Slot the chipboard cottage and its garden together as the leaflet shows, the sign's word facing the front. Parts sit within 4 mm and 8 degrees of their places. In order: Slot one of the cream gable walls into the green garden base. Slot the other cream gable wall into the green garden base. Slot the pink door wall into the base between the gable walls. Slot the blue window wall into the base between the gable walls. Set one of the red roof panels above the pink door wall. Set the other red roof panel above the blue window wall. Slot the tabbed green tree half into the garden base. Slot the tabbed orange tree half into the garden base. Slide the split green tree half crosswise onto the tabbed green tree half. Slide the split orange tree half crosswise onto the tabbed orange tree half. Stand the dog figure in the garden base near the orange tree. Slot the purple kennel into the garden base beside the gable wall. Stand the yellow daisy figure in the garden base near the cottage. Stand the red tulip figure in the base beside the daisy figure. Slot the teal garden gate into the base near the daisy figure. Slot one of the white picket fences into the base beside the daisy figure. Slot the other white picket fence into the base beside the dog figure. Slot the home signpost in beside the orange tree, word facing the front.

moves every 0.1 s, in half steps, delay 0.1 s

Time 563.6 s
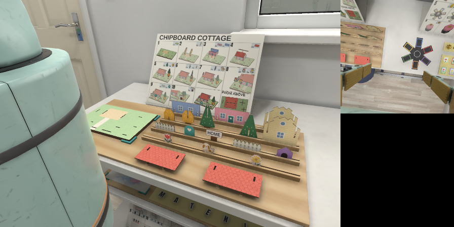C528 R594526314500600500589500455176e531342316

hold
B500502500
B500507500
B500514500
B500521500
B500527500
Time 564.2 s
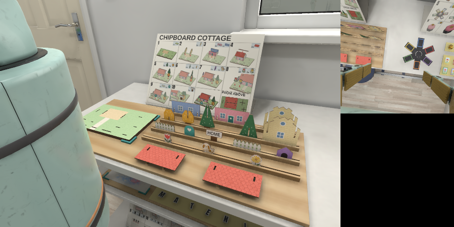C528 R591526316500600500589500455176e529342317

B500534500
B500540500
B500546500
B500551500
B500556500
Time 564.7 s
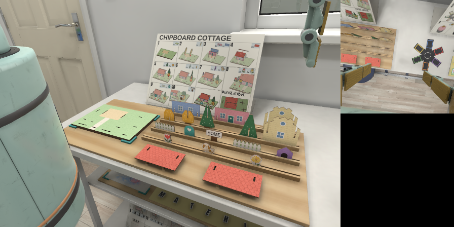C528 R573527325500600500589500455176e512342326

B500560500
B500563500
B500565500
B500567500
B500569500
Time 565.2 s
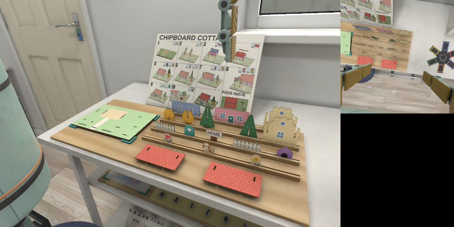C528 R546526338500600500589500455176e483342340

B501570500
B501570500
B500569500
B499568500
B500566499
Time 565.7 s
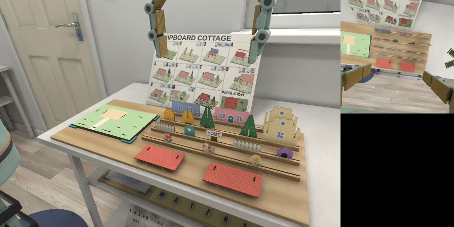C528 R513526355500600500589500455176e450342357

B501563500
B500559500
B499556500
B500551500
B501546500
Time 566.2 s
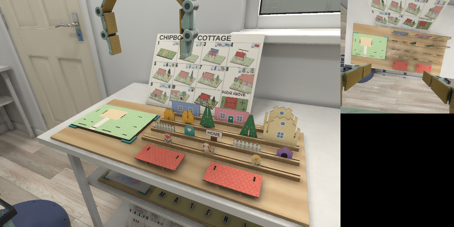C528 R481526371500600500589500455176e421342372

B500540500
B499534500
B500528500
B501521500
B500514500
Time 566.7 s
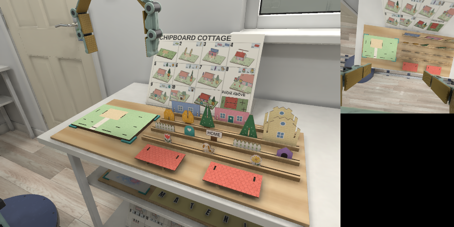C528 R465526380500600500589500455176e403342381

B500507500
hold
hold
hold
hold
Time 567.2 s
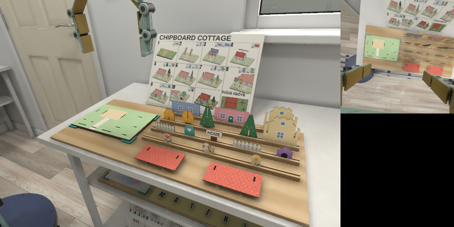C528 R463526381500600500589500455176e400342383

R502500501500500500460
R513498499500502500460
R531496498500504500460
R556492496500514500460
R576490496500526500460
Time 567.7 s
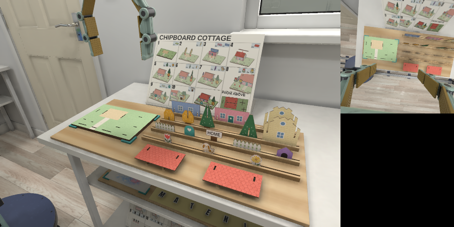C528 R467526381500600500588500452142e401343383

R586492498500534500460
R589492497501538498460
R589492497499538497460
R590492497499538497460
R589492501499538497460
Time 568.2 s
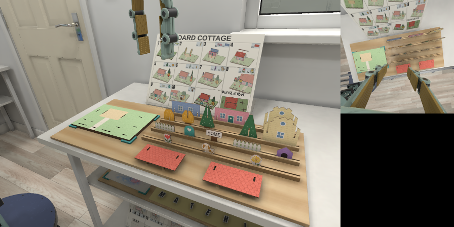C528 R487523380499600500570501429077e410351382

R589492501500538496466
R589492501500540496500
R590494499500540496500
R589494501500538496500
R588492503500538496500
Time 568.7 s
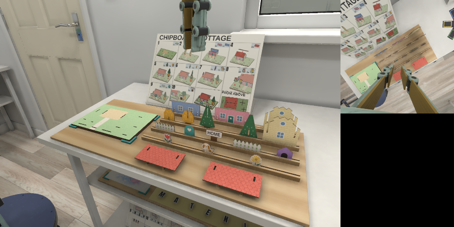C528 R513521380498600500537501407028e421362383

R590492504500538496500
R589494501500538496500
R589496501500540496500
R591496502500540496500
R590496504500538496500
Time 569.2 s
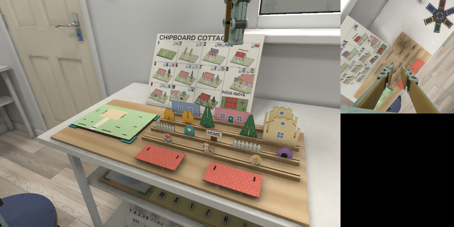C528 R537518380498600500501500400028e433377383

R591498502500538496500
R591500502500538496500
R591500502500538496500
R584500501500534496500
R578502501500528496500
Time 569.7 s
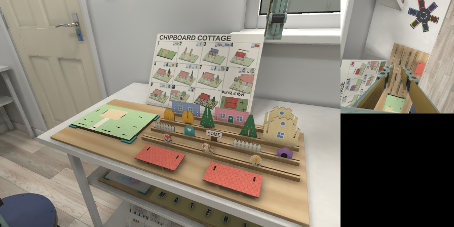C528 R560517381498600500466499406028e446400383

R564506499500520496500
R548508499500510496500
R531504498500504496500
R515502500
hold
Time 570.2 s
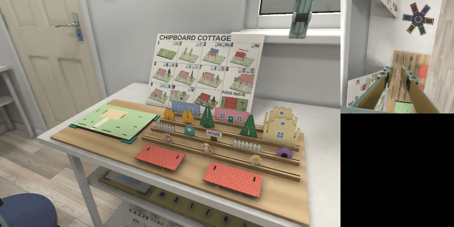C528 R573518381499600500454499411028e456426383

hold
hold
hold
R501500498
hold
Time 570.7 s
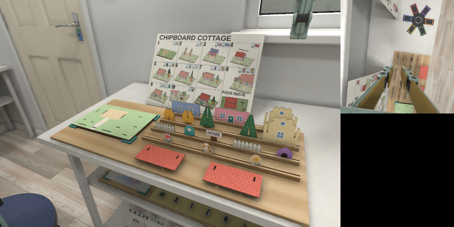C528 R573518381500600500454500411028e455425384

R501500498
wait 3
R500504500
R500512500e501514498
R500524500e501528498
R500538500e501540498
